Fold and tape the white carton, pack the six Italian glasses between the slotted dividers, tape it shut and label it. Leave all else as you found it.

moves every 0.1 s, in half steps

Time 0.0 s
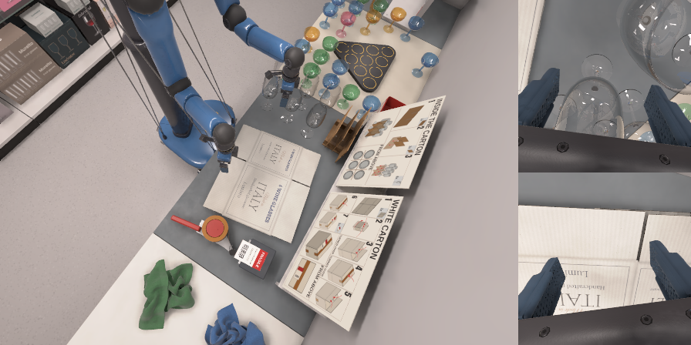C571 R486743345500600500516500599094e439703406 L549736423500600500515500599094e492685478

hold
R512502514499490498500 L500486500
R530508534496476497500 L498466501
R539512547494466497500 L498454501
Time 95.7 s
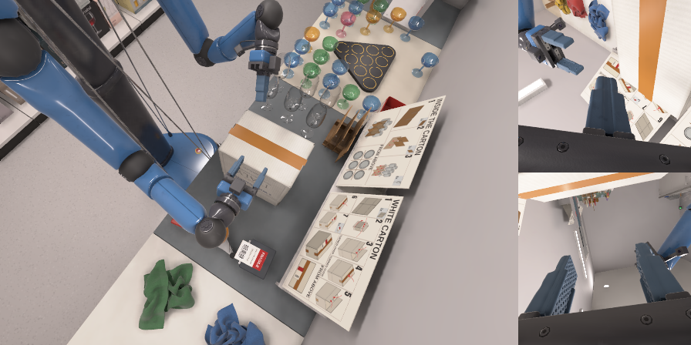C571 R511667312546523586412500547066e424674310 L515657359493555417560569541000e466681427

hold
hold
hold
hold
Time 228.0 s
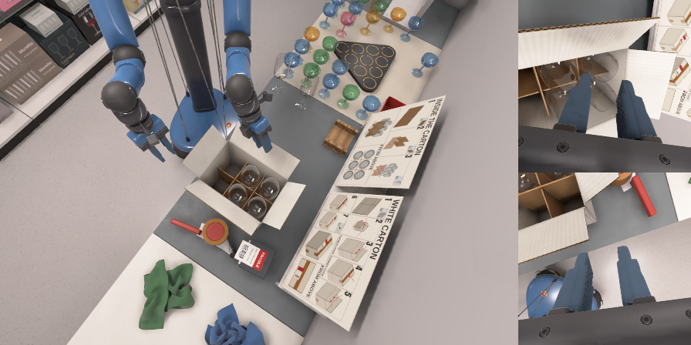C571 R442685325526593474434497425030e405671406 L522686336537587467562450439030e496670426

L520492528489468513500
L521494530489468513500
L524498530488468511500
L525498532488468511500
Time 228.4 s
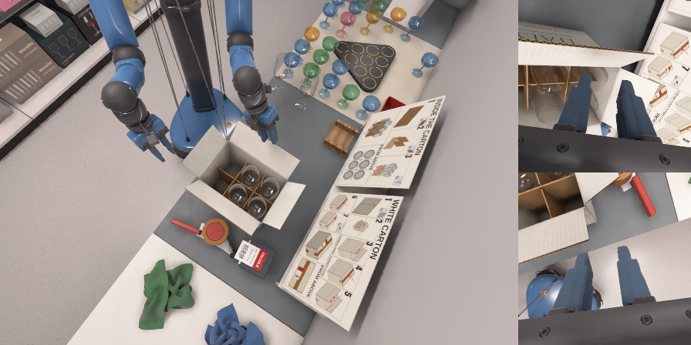C571 R442685325526593474434497425030e405671406 L527685342537587468579452462030e498673430

L525498532488468511500
L525498532489468513500
L525500532489468513500
L526500534488466511500
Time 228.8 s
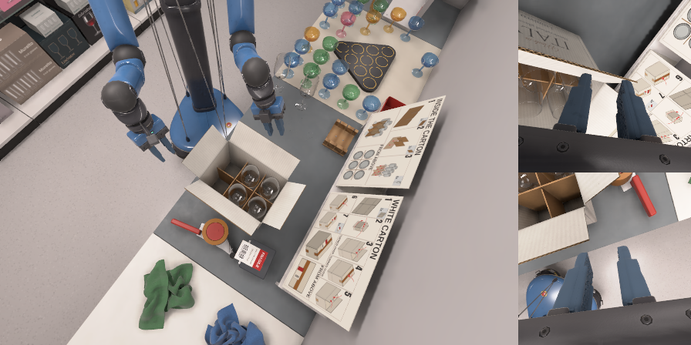C571 R442685325526593474434497425030e405671406 L532685349537588469590458487030e500675434

L526502534488466511500
L526502536488468511500
L528502535488468511500
L527504537489468513500
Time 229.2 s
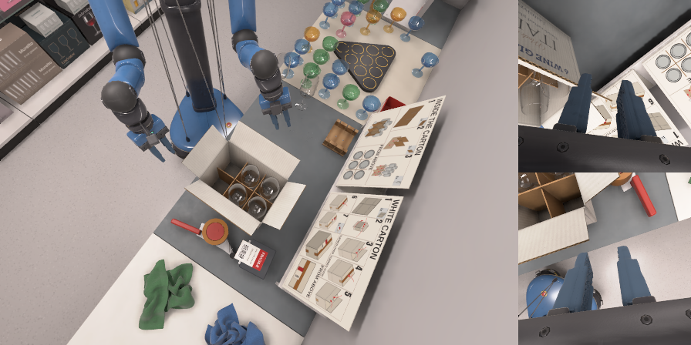C571 R442685325526593474434497425030e405671406 L538686357537588470593466515030e502678439

L527504537487468514500
L527506537488468511500
L527506537488468511500
L528508539489466513500
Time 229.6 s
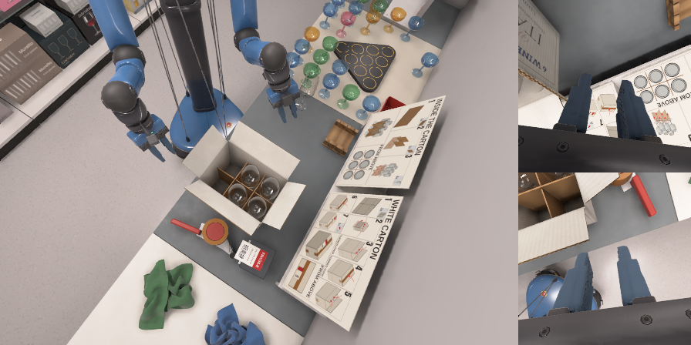C571 R442685325526593474434497425030e405671406 L544687365535589470589478540030e504681445

L526506536491470512500
L516504521494482506500
hold
L500500500
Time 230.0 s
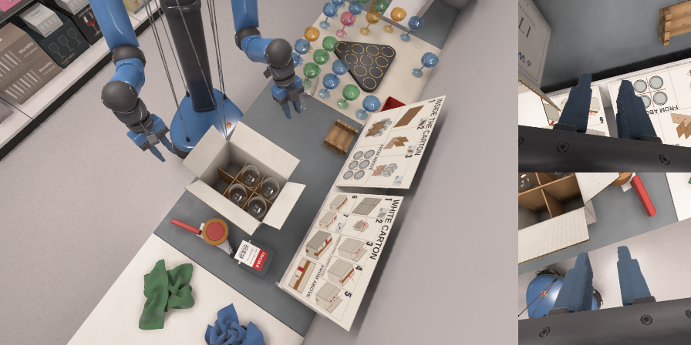C571 R442685325526593473434497425030e405671406 L547688369535589471584483551030e505682448

L498500501500500500500
L502500504498498501500
L512504518496486505500
L523508533491474509500
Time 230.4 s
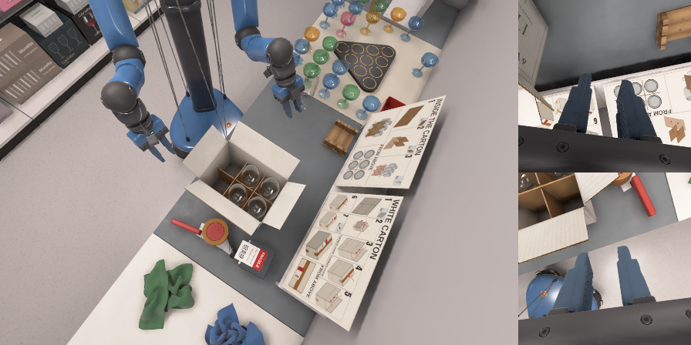C571 R442685325526593474434497425030e405671406 L549689372535589471581487558030e505682450

L527508540489468513500
L527508540489466513500
L527510540488466511500
L527510540488468511500
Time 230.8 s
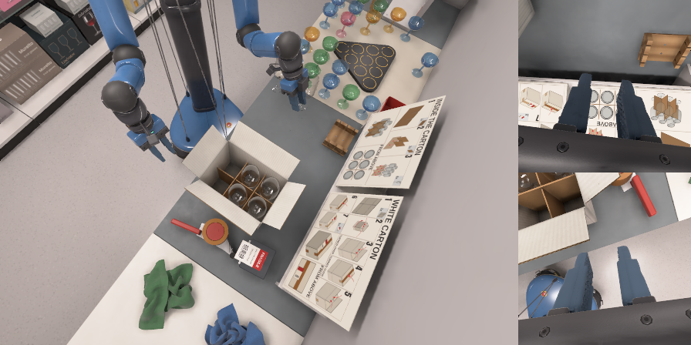C571 R442685325526593473434497425030e405671406 L555691381534590471564500577030e506684455

L527510540489468513500
L525510541489466513500
L525512541490466510500
L524512539490468510500
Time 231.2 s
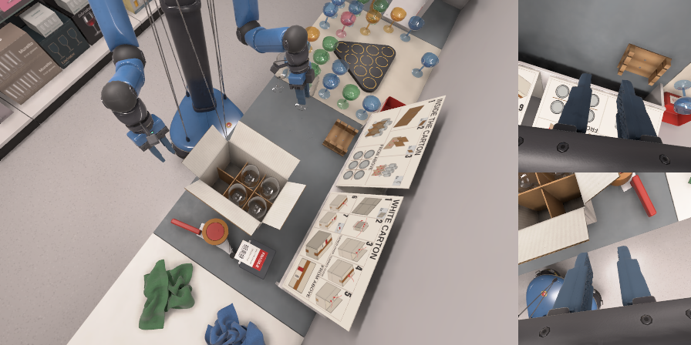C571 R442685325526593474434497425030e405671406 L561693390533590472542512590030e506686461

L522510540491468512500
L522510540489466513500
L521510539488466511500
L521512539490468510500
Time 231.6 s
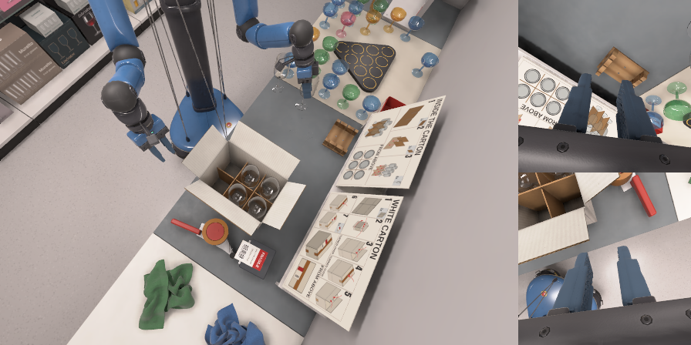C571 R442685325526593474434497425030e405671406 L565696398531591473516523596030e506687466

L519512539491468512500
L519512538491466512500
L516512537490466510500
L517510539490468510500
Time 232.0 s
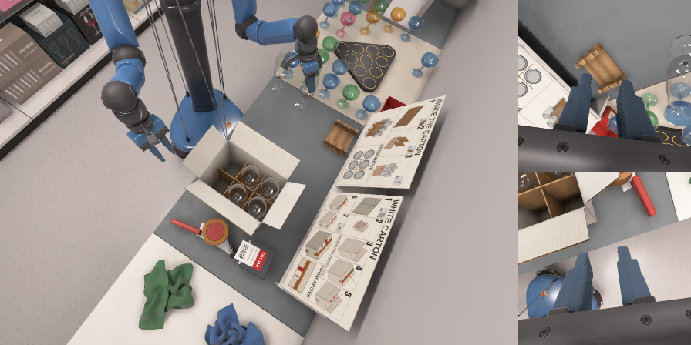C571 R442685325526593474434497425030e405671406 L569699407530591473489531594030e504687470

L517510539489468513500
L518510536489466513500
L515510535491466512500
L515512535491466512500
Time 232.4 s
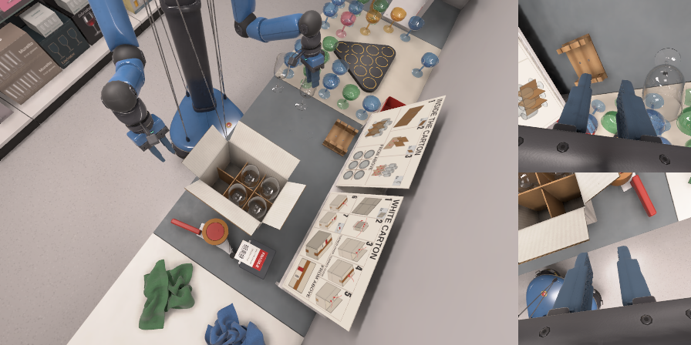C571 R442685325526593473434497425030e405671406 L573701415528592473462536585030e503688474

L513512536490466510500
L512510534490468510500
L512510534491468512500
L512510534491466512500
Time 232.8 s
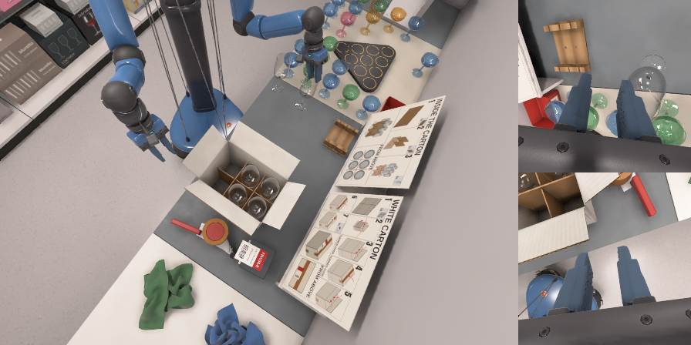C571 R442685325526593473434497425030e405671406 L576704423527592473439538569030e502688476

L512510534491466512500
L511510533491468512500
L508510532490468510500
L508510532490466510500
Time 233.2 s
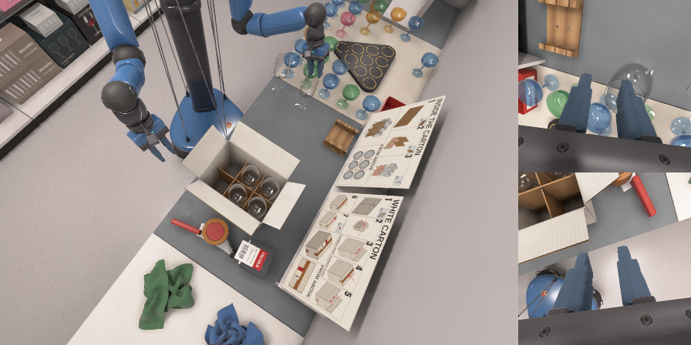C571 R442685325526593474434497425030e405671406 L578706430526592472420537548030e500688478

L508510532491466512500
L509510534491466512500
L508508532491466512500
L507508530491468512500
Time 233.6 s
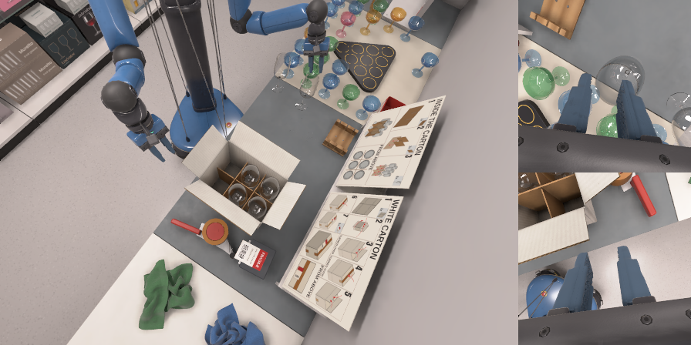C571 R442685325526593473434497425030e405671406 L580708437524593471408531523030e499689480

L507508530491468512500
L507508530488466511500
L507508530490466510500
L507508528491468512500
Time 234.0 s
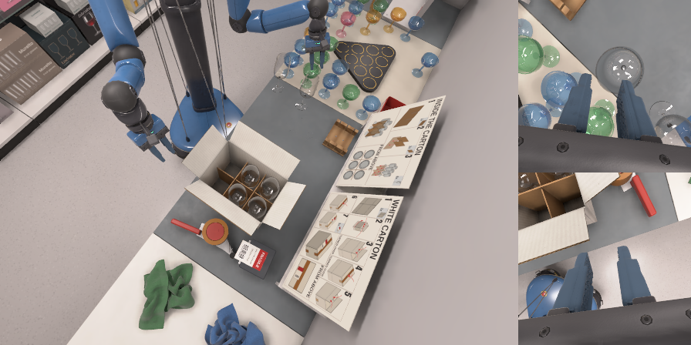C571 R442685325526593473434497425030e405671406 L582710444523592470403523496030e498689480

L505508529491468512500
L507508528491468512500
L502506517495480507500
hold
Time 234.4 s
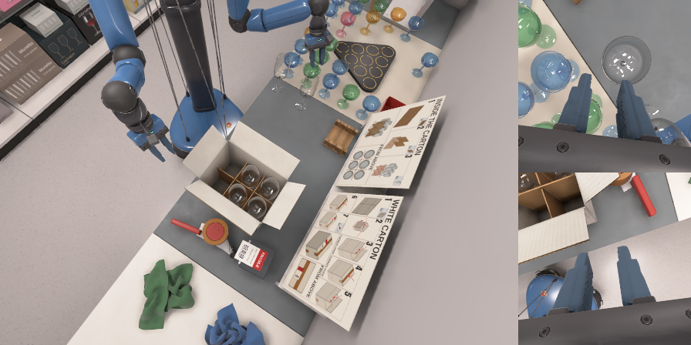C571 R442685325526593473434497425030e405671406 L583711448523592469404516477030e497689481

hold
L500498500
L504502495
L516514471
L527530446
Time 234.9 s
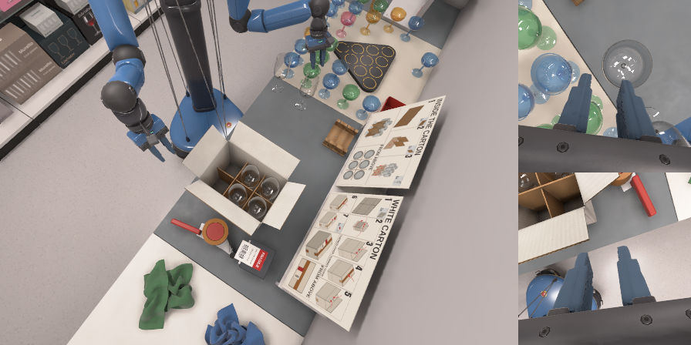C571 R442685325526593473434497425030e405671406 L584713446523592469404516477030e499689480

L525544454
L513552474
L504552491
L498548501
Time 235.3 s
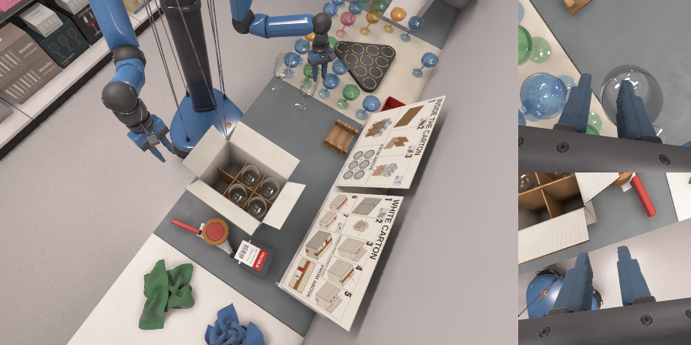C571 R442685325526593474434497425030e405671406 L588724438522593469404516477030e500688480

L496530502
hold
hold
L500498500500500500470
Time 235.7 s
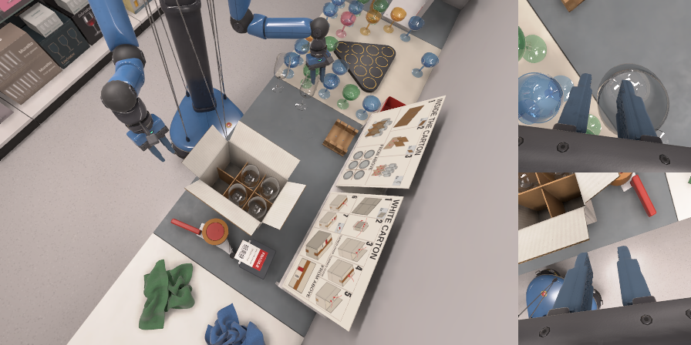C571 R442685325526593473434497425030e405671406 L587728439523592469404516477030e499689480

hold
L501500502
hold
hold
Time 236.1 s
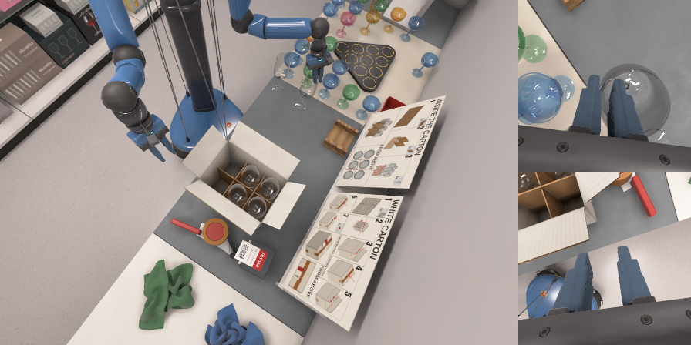C571 R442685325526593474434497425030e405671406 L588728439523592469404516477011e499689480

hold
hold
hold
L499460498
L500422496497502499500
